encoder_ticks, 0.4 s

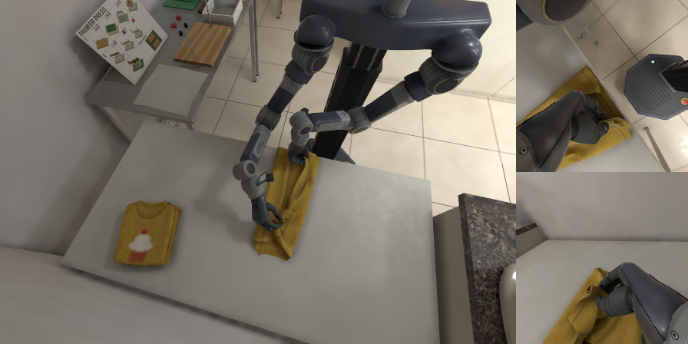R joints 46 35 -43 72 68 -62 2, 590 -192 62, 0 71 -70, 100 1 1, 1, tips 15 42 123, 21 58 125, 4 57 124, -13 54 122, -27 56 109. L joints -75 41 21 71 -18 -112 -36, 274 -141 39, 0 66 -75, -3 75 66, 0, tips 16 -43 123, 21 -56 125, 4 -56 124, -12 -51 121, -28 -53 109. Torso joints 550. Base. Camera 825 -191 943, -42 -13 -90, -25 97 -3
2567,2444,1557,2870,2818,1341,2071,1,15,42,123,21,58,125,4,57,124,-13,54,122,-27,56,109,1193,2513,2282,2858,1848,768,1643,0,16,-43,123,21,-56,125,4,-56,124,-12,-51,121,-28,-53,109,550,0,0,2048

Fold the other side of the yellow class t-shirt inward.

2522,2460,1563,2903,2836,1351,2075,0,17,50,120,20,52,123,4,56,124,-13,54,122,-27,56,109,1191,2479,2293,2946,1871,760,1629,0,16,-50,120,21,-50,123,4,-54,124,-12,-51,121,-28,-53,109,550,0,0,2048
